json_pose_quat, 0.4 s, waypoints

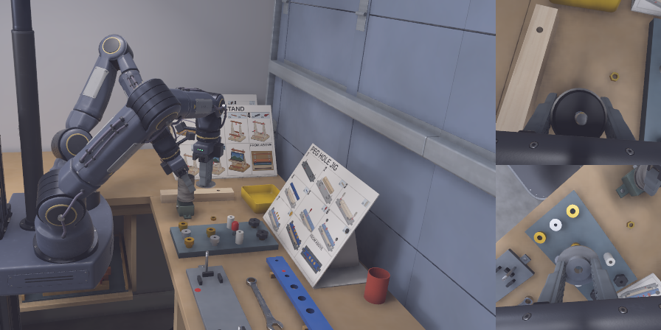R 443 -31 197, 0 0 -100, 50 87 0, 31. L 424 159 101, 49 7 -87, 15 -99 1, 54. Base. Camera 181 -1379 747, 26 90 -34, 97 -25 7
{"right": {"position": [0.443, -0.031, 0.197], "rotation": [0.000, -0.259, -0.966, 0.000], "gripper": 0.031}, "left": {"position": [0.424, 0.159, 0.101], "rotation": [0.017, -0.964, -0.074, -0.257], "gripper": 0.054}, "base": [0.000, 0.000, 0.000]}

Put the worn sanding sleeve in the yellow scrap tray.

{"right": {"rotation": [0.001, -0.259, -0.966, 0.001], "gripper": 0.000}, "left": {"position": [0.423, 0.159, 0.100], "rotation": [0.018, -0.963, -0.074, -0.257], "gripper": 0.051}}
